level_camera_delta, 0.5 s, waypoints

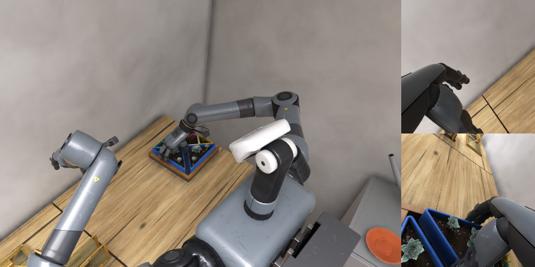R -49 1066 923, -2 100 3, -86 0 -51, 74, tips 17 -1 124, 27 86 125, 6 95 125, -14 42 57. L -307 768 588, 0 100 0, 73 -1 -68, 96, tips 17 13 122, 29 -106 123, 6 -107 125, -18 -107 121. Base. Camera 1117, 4 71 70, 100 -6 0

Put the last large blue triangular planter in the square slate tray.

R499500499500500500504t500498500i500503500m500502500r500499500 L500500500 B500500500
